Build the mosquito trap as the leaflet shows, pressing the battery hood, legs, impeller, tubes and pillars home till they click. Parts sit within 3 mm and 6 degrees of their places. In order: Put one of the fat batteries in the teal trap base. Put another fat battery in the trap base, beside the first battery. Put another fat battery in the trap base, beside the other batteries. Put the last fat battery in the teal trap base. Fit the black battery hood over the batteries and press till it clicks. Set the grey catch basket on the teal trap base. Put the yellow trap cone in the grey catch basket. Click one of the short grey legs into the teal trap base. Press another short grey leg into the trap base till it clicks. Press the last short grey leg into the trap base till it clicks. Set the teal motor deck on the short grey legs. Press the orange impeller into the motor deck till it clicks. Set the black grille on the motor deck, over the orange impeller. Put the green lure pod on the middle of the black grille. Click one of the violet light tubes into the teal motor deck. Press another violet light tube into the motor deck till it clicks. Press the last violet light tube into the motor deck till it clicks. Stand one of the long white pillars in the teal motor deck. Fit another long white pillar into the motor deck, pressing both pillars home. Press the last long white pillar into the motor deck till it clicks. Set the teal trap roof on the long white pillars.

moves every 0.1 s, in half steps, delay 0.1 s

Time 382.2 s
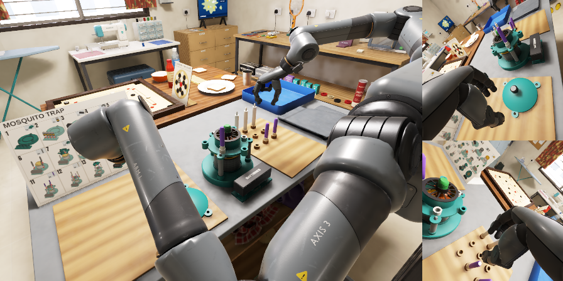C534 R551595457499600501409499542036t517520623i526573625m506573625r487540566e658533461 L461600358500600500477500403045t517484624i526422625m506422624r485422621e509579272

R560556567500516500500
R552566558499516498500e535510490
R544572547500514500500e524512494
R527568528500510500500e507516501
R511556512
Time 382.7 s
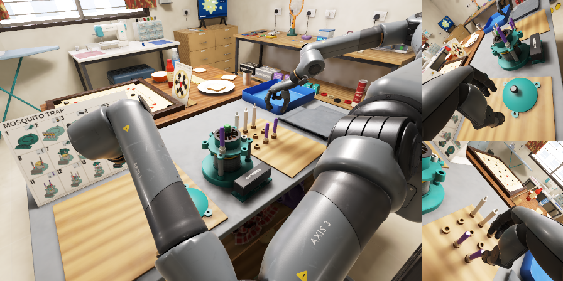C534 R565612472499600501416499554036t517520623i526573625m506573625r487540566e670537457 L461600358500600500477500403045t517484624i526422625m506422624r485422621e509579272

R502532504500502500500
hold
hold
hold
R500516500t500505500i500495500m500495500
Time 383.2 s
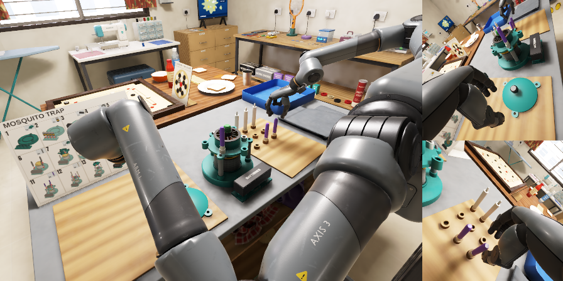C534 R565618473499600501416499555036t517520623i526573625m506573625r487540566e670540458 L461600358500600500477500403045t517484624i526422625m506422624r485422621e509579272

R498532501
R500538500i500495500m500495500
R500532500t500504500i499495500m500494500
R499522498i500495500m500494500
R500512500t500504500i499495500m500494500
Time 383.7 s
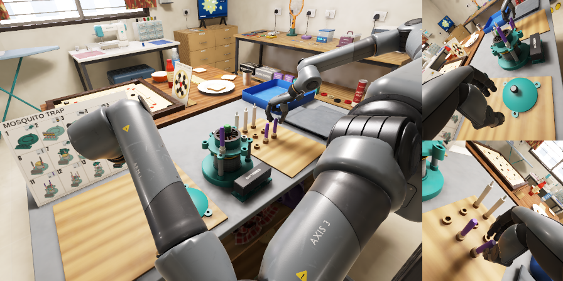C534 R565626473499600501416499555022t517527623i525565625m506564625r487540566e668543460 L461600358500600500477500403045t517484624i526422625m506422624r485422621e509579272

Rt500504500i499494500m500494500
Rt500504500i499494500m500494500
Rt500504500i499494500m500494500
Rt500504500i499494500m500494500
Rt500499500i499494500m500499499
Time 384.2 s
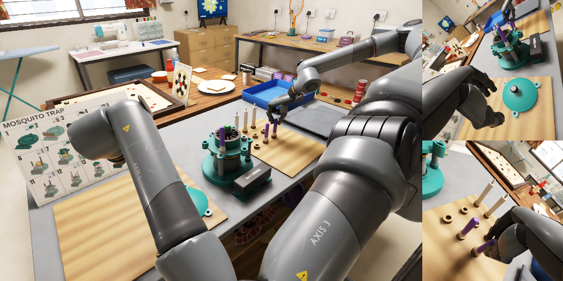C534 R565627473499600501416499555010t517531624i524557625m506557625r487540566e668543460 L461600358500600500477500403045t517484624i526422625m506422624r485422621e509579272

R500496500t500503499i500498499m500497498
R500482500t501510497i500497498m500495497r500500498
R500462500500498500500t501514496i500497498m500494498r500500497
R499440498
R497422495500498500500i500495498m500494497r500500497
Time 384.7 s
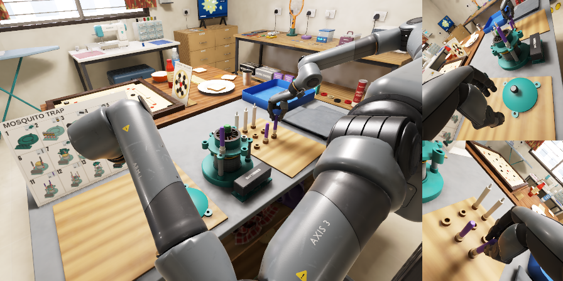C534 R565621473499600501416499554007t518532623i524555625m506556625r487540564e669542459 L461600358500600500477500403045t517484624i526422625m506422624r485422621e509579272

R487408484500496500500t500510497m500493497r500500497
R475404471500492500500
R461412453500488500500r500500497e482468501
R448426439500486500500
R440442428502486499500
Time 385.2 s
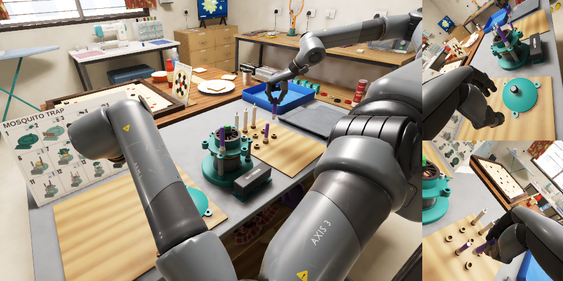C534 R559597465499600501412498548007t517532623i524555624m506556625r487540560e669534457 L461600358500600500477500403045t517484624i526422625m506422624r485422621e509579272

R434456422502486499500r500501498
R431466417500486500500
R430474415500486500500
R430484415500486500500r500501499
R430490415500486500500e410492502
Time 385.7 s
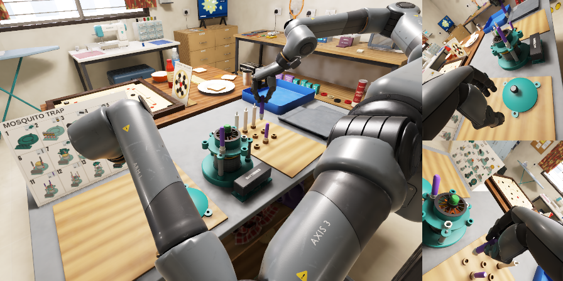C534 R541587443500600502407499536007t517532623i524555624m506556625r487541558e651531461 L461600358500600500477500403045t517484624i526422625m506422624r485422621e509579272

R432500419501486502500e410492495
R438508425501484502500e417498491
R457520446499486503500t500512496m500493496r500501499
R476526470498492501500t500514496i500494498m500492496
R492520490500496500500t500515496m500491496
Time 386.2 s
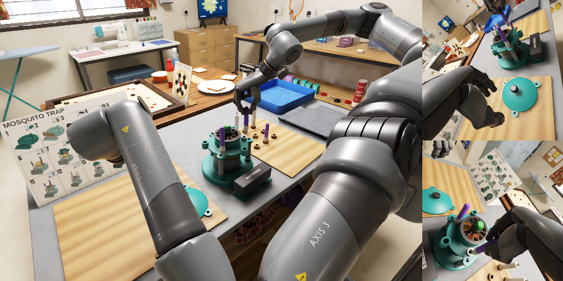C534 R525589425499600502403499524007t517533623i524555624m506556625r486542557e629530460 L461601357500600500477500403045t517484624i526422625m506422624r485422621e509579272

Rt500510497i500496498m500494497
hold
R501498497
Rm500493497
R499502498504500503500
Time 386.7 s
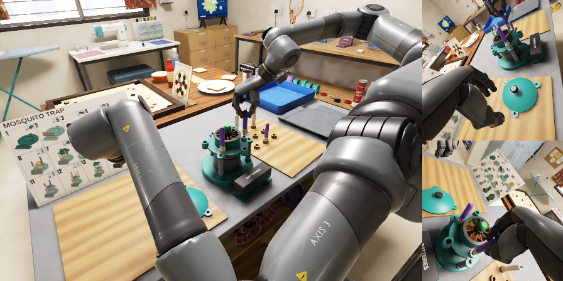C534 R525591424499600502403499523007t517533623i524555624m506556625r486543556e627531460 L461600358500600500477500403045t517484624i526422625m506422624r485422621e509579272

R500506500506500503500
R501512497505500504500
R501518497504500503500
R502522499
R502522499
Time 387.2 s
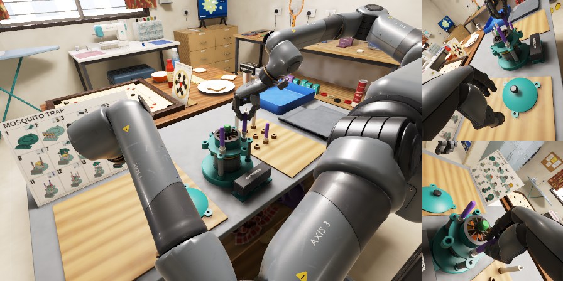C534 R525595423497600506403495523007t517533623i524555624m506556625r486543556e626532460 L461600358500600500477500403045t517484624i526422625m506422624r485422621e509579272

R500514500
hold
R501502502t500511497
Rt500512497i500495499m500492496
R501504502t501517495i499492498m500489495
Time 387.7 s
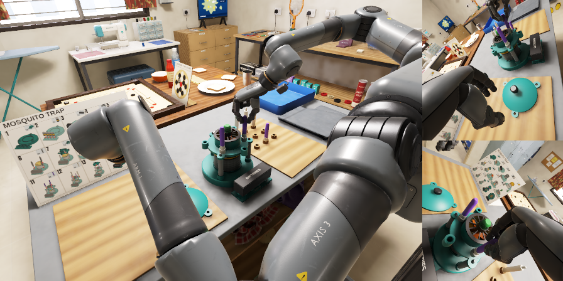C534 R525596423497600506403495523007t517533623i524555624m506556625r486543556e625532460 L461600358500600500477500403045t517484624i526422625m506422624r485422621e509579272

R500510500t502527489i499487495m500485492r500500501
R500520500t503532485i499485493m500482490
R501526502t503533485i499485493m500482490
R502532504
R502534504t504532486i499484493m500482491r500500499
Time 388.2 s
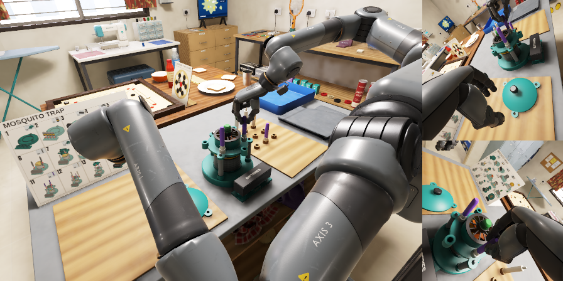C534 R524597423496600507403494523004t517534623i524554624m506556624r486543557e625533460 L461600357500600500477500403045t517484624i526422625m506422624r485422621e509579272

R501534502
hold
hold
R501522502
R501508502
R501500502
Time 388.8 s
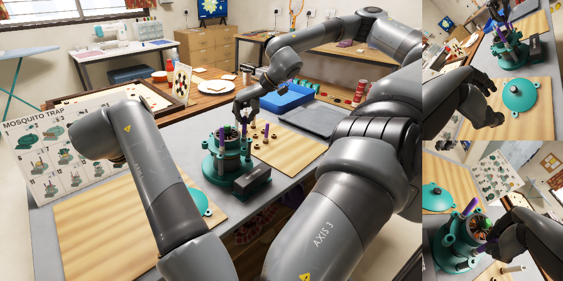C534 R525597423496600506403494523004t517534623i524554624m506556625r486543556e625533460 L461600357500600500477500403045t517484624i526422625m506422624r485422621e509579272

R501494502
R501494502
R500494500t504529487i499485493m500483491
Rt502522491i499488495m500486493
hold
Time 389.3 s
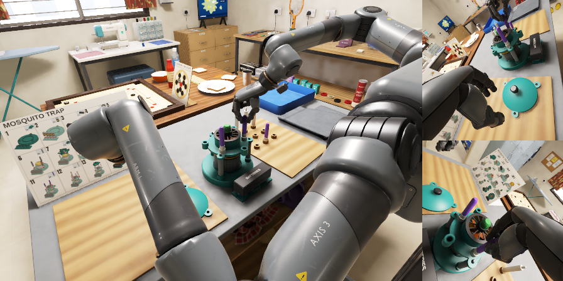C534 R525596423497600506403495523005t517534623i524554624m506556625r486543556e626532460 L461600358500600500477500403045t517484624i526422625m506422624r485422621e509579272

R501500502t502517494i499491497m500489495 L501500502
Rt501506499i500497499m500496499
R503502501t500499500i500501500m500501500
Rm500501500
Rt500499499i500502499m500502499
Rt500499500i500502500m500502500
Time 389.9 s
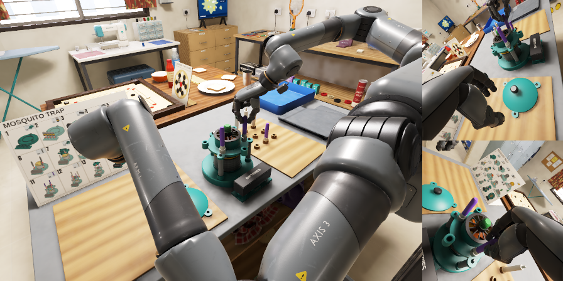C534 R525596424497600506403495523010t517531623i524556625m506558626r486543556e626532460 L461600358500600500477500403045t517484624i526422625m506422624r485422621e509579272

R500498500t500495500i501507500m500507500r500499502
R499496498t500489500i501514500m500513499r500499505 L499500498
R499490498t500488500i501515500m500513499r500497506
R500472500t500493500i501510500r500498506
R502456504t500498500m500503500r500499505
R508458510499502498500r500500504
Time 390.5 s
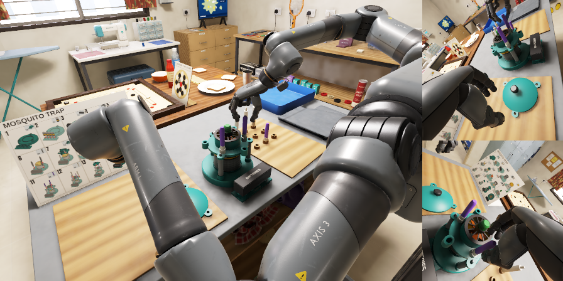C534 R525593424497600506403495523036t517520623i526572625m506573625r487540562e626531460 L461600358500600500477500403045t517484624i526422625m506422624r485422621e509579272

R516472521497504499500
R530494543497506499500
R545512562497508499500
R556526572497508499500
R558536576497508499500e576514506
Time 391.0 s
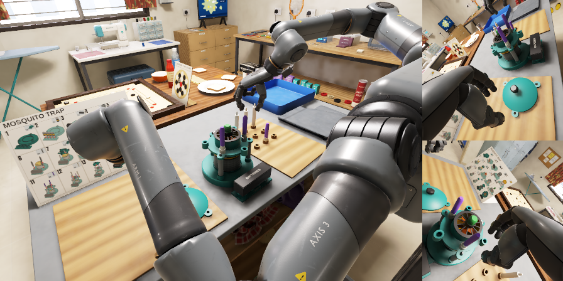C534 R531588432498600504404497527037t517520623i526573624m506573625r487540566e636530461 L461600357500600500477500403045t517484624i526422625m506422624r485422621e509579272

R558542576497508499500e571512500
R554546573497508499500
R552554569497508499500
R550558566497508499500
R546566559499508498500
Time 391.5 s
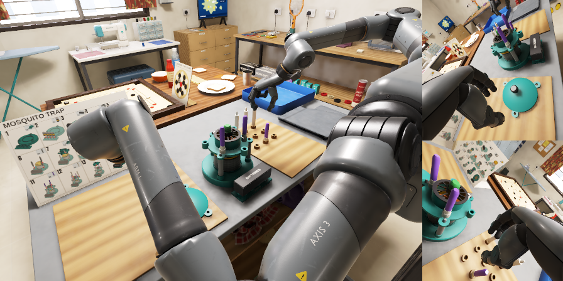C534 R547602454498600502406498535037t517520623i526573624m506573625r487540566e658536461 L461600358500600500477500403045t517484624i526422625m506422624r485422621e509579272

R537570550499508498500
R522564531
R509552513
R503528501500502500500
R500510500
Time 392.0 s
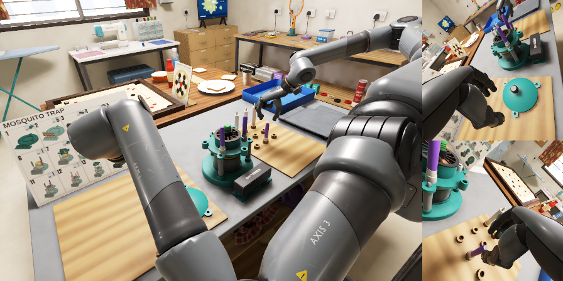C534 R554618463499600501408499539037t517520623i526573624m506573625r487540566e661542462 L461600358500600500477500403045t517484624i526422625m506422624r485422621e509579272

R500500500500500500500 L502500499
hold
hold
R500516500t500502500i500498500m500497500
R500532500t500505500i500496500m500495500
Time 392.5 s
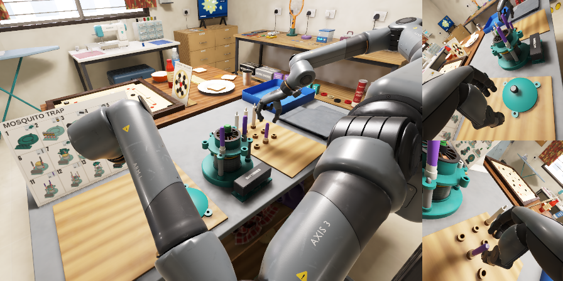C534 R554618463499600501408499539037t517520623i526573624m506573625r487540566e660542462 L461600358500600500477500403045t517484624i526422625m506422624r485422621e509579272

R500538500i500496500m500495500
R500532500t499504500i500496500m500495500
R500522500500498500500t499503500i500496500m500495500
R500512500t500503500i500496500m500495500
R500504500500500500500t500503500i500496500m500495500
